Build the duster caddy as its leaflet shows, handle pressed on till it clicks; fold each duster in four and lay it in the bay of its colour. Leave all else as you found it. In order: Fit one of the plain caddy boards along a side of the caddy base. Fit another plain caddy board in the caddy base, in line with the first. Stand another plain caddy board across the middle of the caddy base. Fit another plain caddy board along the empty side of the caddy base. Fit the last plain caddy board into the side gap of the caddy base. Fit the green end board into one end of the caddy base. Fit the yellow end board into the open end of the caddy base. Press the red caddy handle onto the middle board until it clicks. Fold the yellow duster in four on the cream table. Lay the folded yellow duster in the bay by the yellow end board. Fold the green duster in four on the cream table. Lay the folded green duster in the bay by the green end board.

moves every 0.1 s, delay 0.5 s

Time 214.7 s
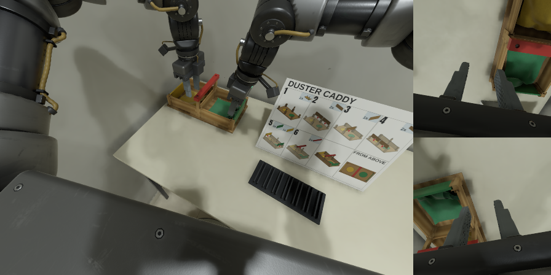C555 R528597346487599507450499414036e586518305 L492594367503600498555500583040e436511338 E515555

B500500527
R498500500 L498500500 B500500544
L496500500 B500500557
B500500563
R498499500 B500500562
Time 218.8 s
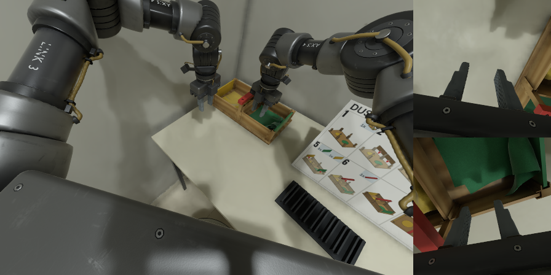C555 R563628370499600499563500422036e577540312 L504613365500600500570500571040e451521342 E515555

hold
R499501500
R499507500
R498513500500499500500e495515501
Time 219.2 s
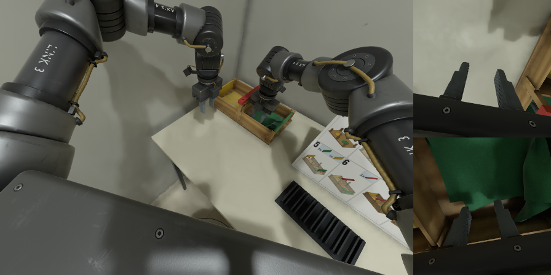C555 R565638371499600499568500426036e576547312 L505615365500600500572500569040e452522342 E515555

R498513500
R498512500
R499510500
R500509499
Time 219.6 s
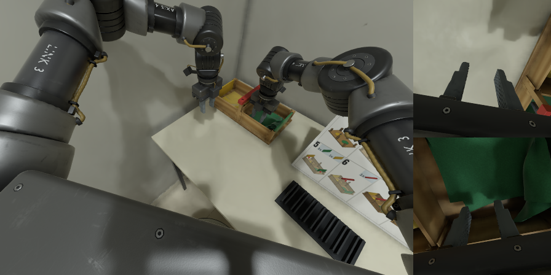C555 R565638371500600500568500426036e576547312 L505614365500600501572500569040e452522342 E515555

R500505499
R499503499500500500490
R499503499500500500490
R499503498500500500490
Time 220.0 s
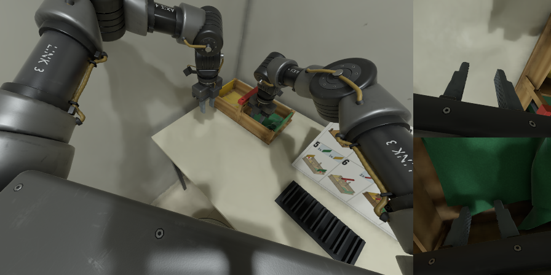C555 R564644371500600499568500427036e573554312 L505615365500600501572500569040e452522342 E515555

R499503498500500500490
R499503498500500500490
R499503499500500500490
R499503499500500501491
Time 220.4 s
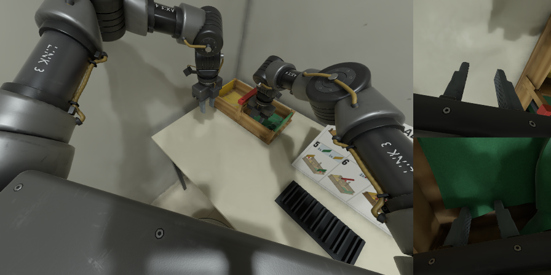C555 R564646371500600500568500427032e573554313 L505614365500600501572500569040e452522342 E515555

R499503499499500501492
R499503500499500500495
hold
hold
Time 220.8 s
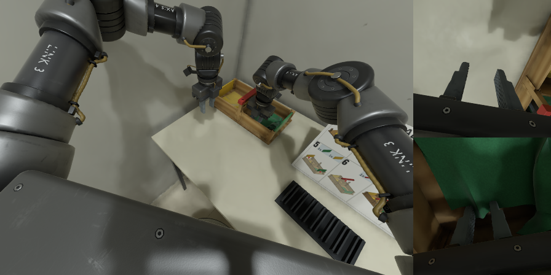C555 R564646371500600500568500427017e574554313 L505615365500600501572500569040e452522342 E515555

hold
hold
hold
R502491499
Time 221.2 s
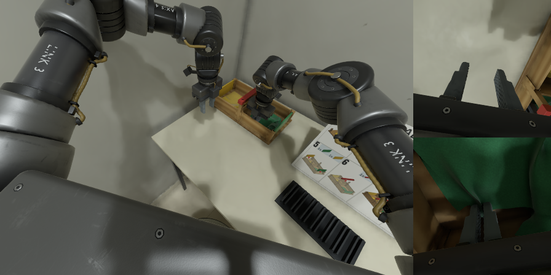C555 R563646371500600500568500427007e574554313 L505614365500600501572500569040e452522342 E515555

R504478499
R504469499500500501500
R502466497
R499465494499498500500
R495465490499496500500
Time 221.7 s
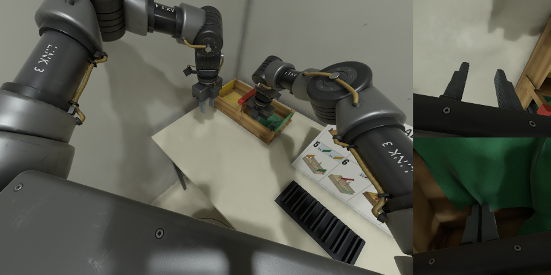C555 R563644371500600500568500427002e574553313 L505614365500600501572500569040e452522342 E515555

R489470483500492500500
R484475476500489501500
R483484473500487501500
R485491474499486500500
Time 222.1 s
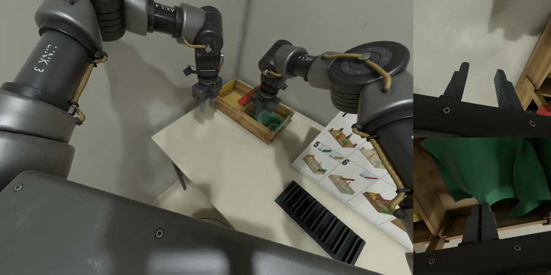C555 R564632370500600500569500427002e578545312 L505614365500600501572500569040e452522342 E515555

R486498476499486500500
R487502478499486500500
R490504479500486500500
R490503479500486501500
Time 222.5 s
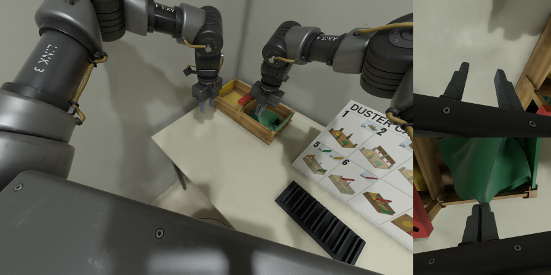C555 R558620361499600500579501439002e587531309 L505614365500600501572500569040e452522342 E515555

R490503478500486501500
R490503478500486500500
R490504479500486500500e501494498
R490503480499486500500
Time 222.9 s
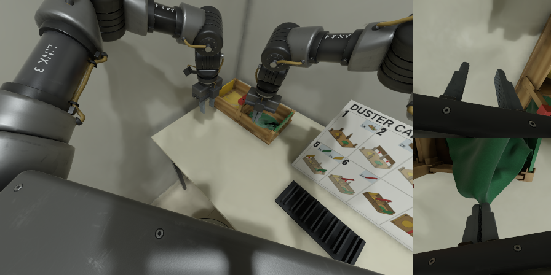C555 R553620351500600500590500457002e590528307 L505615365500600501572500569040e452522342 E515555

R490503478499486500500
R490503478500486501500
R490503479500486501500
R490503479500486500500
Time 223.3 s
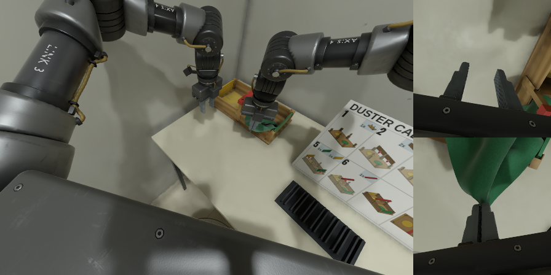C555 R549621343500600500596500474002e592527306 L505614365500600501572500569040e452522342 E515555

R490503479500486500500
R489503479500486500500
R491503482500488500500
R493503485499491500500
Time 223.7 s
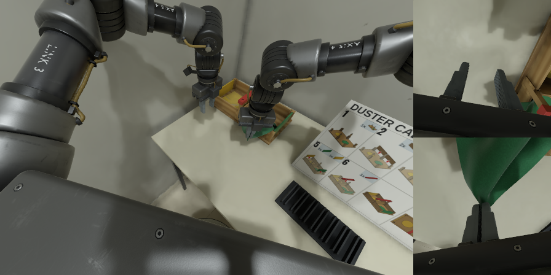C555 R544623332499600500600501497002e593525306 L505614365500600501572500569040e452522342 E515555

R496501492499494500500
hold
R500500500
hold
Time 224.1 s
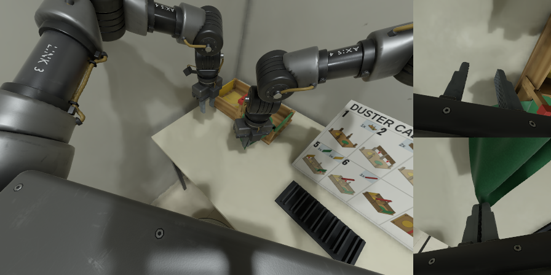C555 R540624324500600500599500517002e591525306 L505614365500600501572500569040e452522342 E515555

hold
hold
hold
R495506490501496500500
R490512479501491500500
